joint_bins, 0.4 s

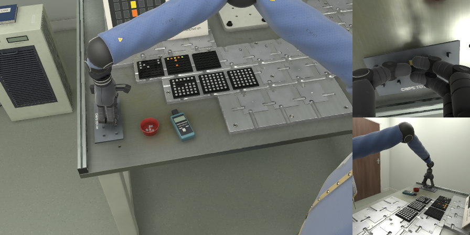R joints 117 -1 -128 70 -62 38 42, 901 101 21, 0 0 -100, -50 86 0, 0, tips 0 -12 159, 15 10 160, -15 9 160. Torso joints 509. Base. Camera 195 644 1046, 39 -50 -77, -82 -58 -3

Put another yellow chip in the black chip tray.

129 128 128 128 127 129 127 0 128 129 128 128 127 128 128 127 128 128 128 128 128
